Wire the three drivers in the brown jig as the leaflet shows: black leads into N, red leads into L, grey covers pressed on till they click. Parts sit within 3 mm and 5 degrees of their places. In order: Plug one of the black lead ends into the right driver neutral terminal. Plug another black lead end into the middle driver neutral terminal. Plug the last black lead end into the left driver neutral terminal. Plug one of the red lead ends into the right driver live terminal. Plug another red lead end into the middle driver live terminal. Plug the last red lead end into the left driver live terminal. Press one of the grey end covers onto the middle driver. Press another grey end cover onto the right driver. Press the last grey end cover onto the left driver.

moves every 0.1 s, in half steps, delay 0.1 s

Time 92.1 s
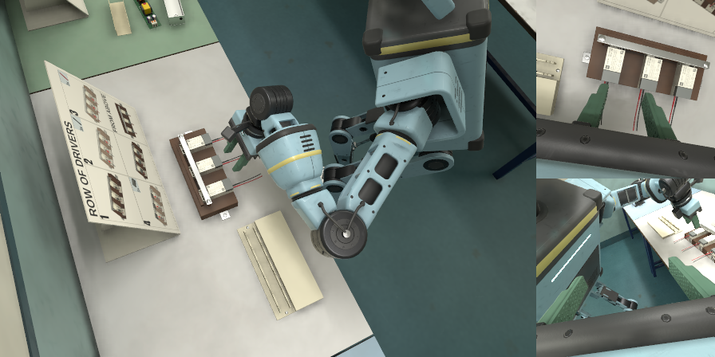C564 R539665474528535411404510474110e562703557 L498718372464592485459498591046e553689313

L502484516503500495500e484490509
Le493492504
hold
hold
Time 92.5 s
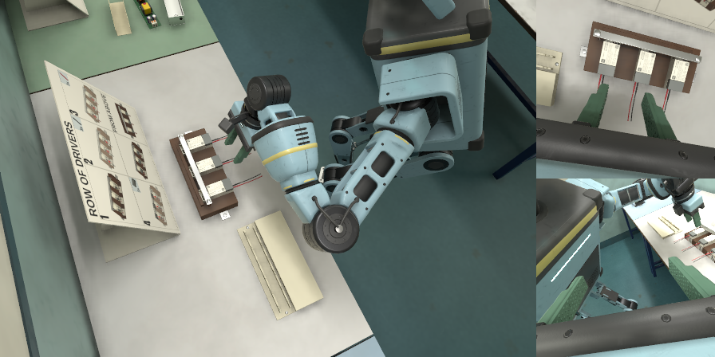C564 R539665474528535411404510474110e562703557 L498715374467593486459499591046e549688315

hold
hold
hold
hold
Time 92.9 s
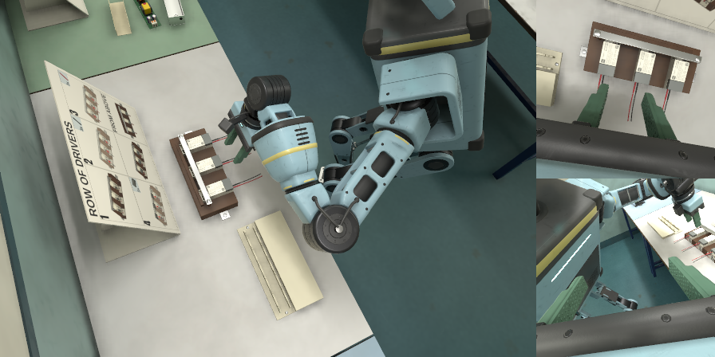C564 R539665474528535411404510474110e562703557 L498715374466593486459499591046e549688315

hold
hold
